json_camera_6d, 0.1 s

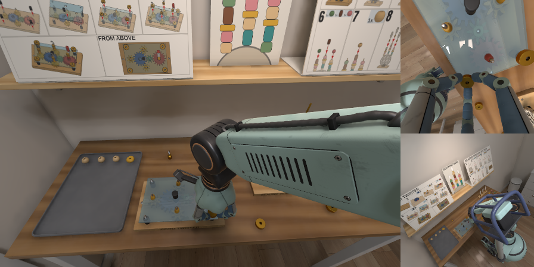R 33 206 458, 1 74 67, 79 -41 45, 20, tips 0 -18 146, 16 9 146, -15 10 146. Base. Head -3 42. Camera 518, 0 -74 -67
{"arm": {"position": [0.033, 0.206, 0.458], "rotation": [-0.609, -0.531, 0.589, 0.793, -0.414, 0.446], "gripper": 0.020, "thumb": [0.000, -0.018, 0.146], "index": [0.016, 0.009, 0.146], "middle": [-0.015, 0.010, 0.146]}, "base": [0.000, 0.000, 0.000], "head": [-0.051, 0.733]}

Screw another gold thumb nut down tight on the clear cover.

{"arm": {"position": [0.033, 0.206, 0.458], "rotation": [-0.260, -0.649, 0.715, 0.966, -0.175, 0.193], "gripper": 0.005, "thumb": [0.000, -0.002, 0.138], "index": [-0.006, -0.003, 0.132], "middle": [0.005, -0.003, 0.132]}, "base": [0.000, 0.000, 0.000], "head": [-0.051, 0.733]}
